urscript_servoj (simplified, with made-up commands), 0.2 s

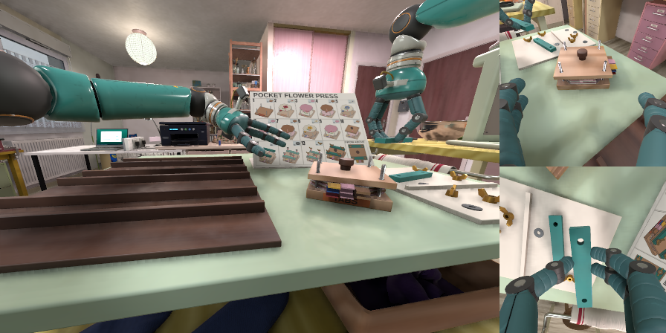R joints 126 66 -91 66 106 -90 -4, 636 -301 905, 0 0 -100, 87 50 0, 19, tips 0 -19 145, 12 17 146, -12 17 147. L joints 95 47 -54 69 -44 74 -172, 561 -9 889, -31 -85 -43, -93 37 -7, 126, tips 0 79 143, 12 -77 144, -12 -77 144. Torso joints 352. Base. Camera 184 9 925, 97 9 -23, 9 -100 0
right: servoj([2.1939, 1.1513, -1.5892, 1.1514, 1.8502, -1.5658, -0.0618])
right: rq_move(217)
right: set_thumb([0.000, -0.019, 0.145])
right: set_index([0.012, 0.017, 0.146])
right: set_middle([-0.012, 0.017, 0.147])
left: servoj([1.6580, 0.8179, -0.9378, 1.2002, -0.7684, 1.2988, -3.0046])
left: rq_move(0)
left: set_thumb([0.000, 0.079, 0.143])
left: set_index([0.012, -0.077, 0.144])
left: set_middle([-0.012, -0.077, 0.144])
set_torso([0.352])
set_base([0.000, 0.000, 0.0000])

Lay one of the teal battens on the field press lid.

right: servoj([2.2296, 1.1646, -1.5801, 1.3234, 1.8597, -1.5622, 0.3374])
right: rq_move(247)
right: set_thumb([0.000, -0.010, 0.141])
right: set_index([0.012, 0.009, 0.144])
right: set_middle([-0.012, 0.009, 0.144])
left: rq_move(1)
left: set_index([0.012, -0.078, 0.144])
left: set_middle([-0.012, -0.078, 0.144])
